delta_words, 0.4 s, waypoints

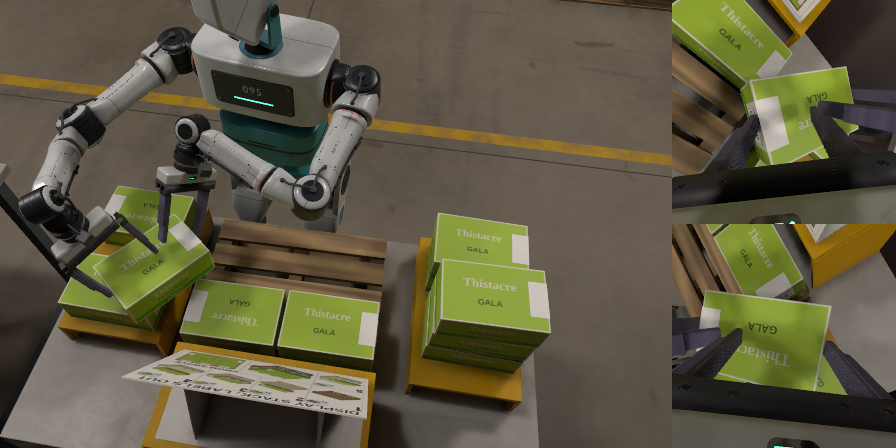R -462 1054 594, 36 93 -2, -68 25 -69, 128. L -361 1049 692, -21 83 -52, -68 -51 -52, 81. Base. Camera 2068, 1 82 57, 100 -1 0

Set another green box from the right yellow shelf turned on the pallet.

R right 12 up 1 away 8 tipaway 2 ccw 1 tipright 2 close 1 L left 8 up 6 near 9 tipnear 2 ccw 1 tipleft 3 close 3 B500500500
